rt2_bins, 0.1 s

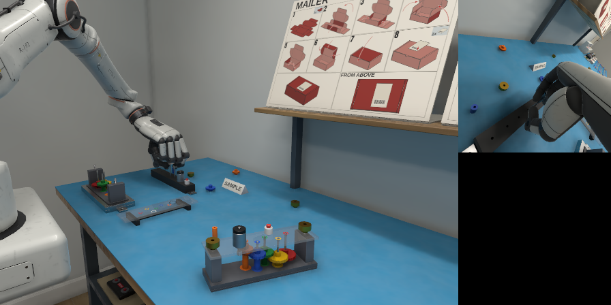R 613 370 47, 5 -9 -100, 49 -86 10, 3, tips 24 49 155, 26 85 157, 9 62 105, -14 57 94, -30 56 85. Base. Camera 93 -605 361, 61 76 -23, 78 -62 -1

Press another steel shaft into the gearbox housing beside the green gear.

0 128 128 128 128 128 128 253 128 131 128 128 126 128 128 128 128 128 128 128 128 128 128 128 128 128
